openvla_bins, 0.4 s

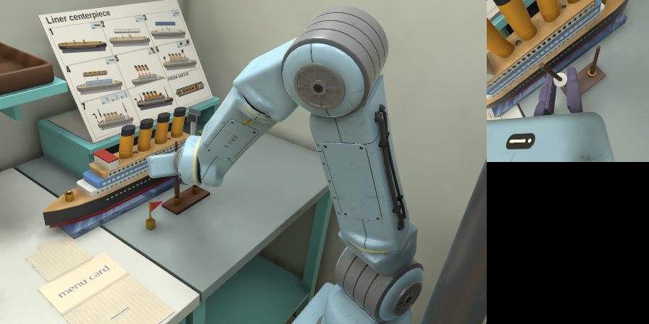R -136 2 911, -36 1 93, 92 -12 36, 17. Camera 571, 6 -87 -49

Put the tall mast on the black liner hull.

129 99 96 129 123 123 0
